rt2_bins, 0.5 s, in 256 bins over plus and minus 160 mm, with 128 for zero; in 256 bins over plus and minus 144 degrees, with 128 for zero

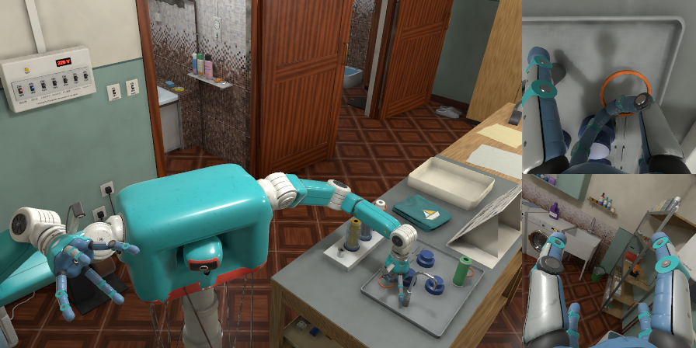R 414 -291 1446, 90 44 -7, 39 -86 -33, 126, tips 0 -73 123, 72 0 123, 0 72 123, -72 0 123. L 229 661 861, -1 3 -100, -42 -91 -3, 0, tips 0 5 112, 88 0 115, 0 -6 112, -87 0 116. Base. Camera 1012 -295 1996, -76 39 -52, 45 89 2

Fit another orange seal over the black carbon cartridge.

0 128 128 128 128 128 128 0 128 128 128 128 128 128 128 128 128 128 128 128 62 130 186 137 128 136 255 128 126 127 124 128 130 128 131 125 131 128 130 128 128 128
